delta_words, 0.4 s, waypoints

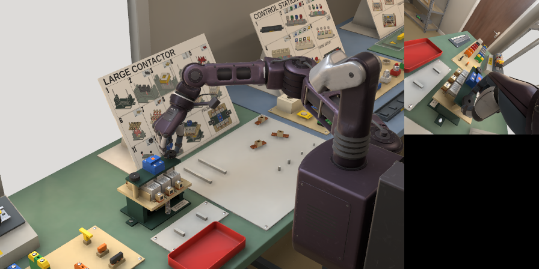R -83 845 1298, 0 100 0, -70 0 -71, 10, tips 14 23 104, 13 55 105, 6 37 53, -8 35 48, -18 34 44. Base. Camera 979, 0 52 85, 100 1 0

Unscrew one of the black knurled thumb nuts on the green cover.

R left 1 up 1 cw 32 open 6t500495500i500503500m500499501r500499501l500500500 B500500500
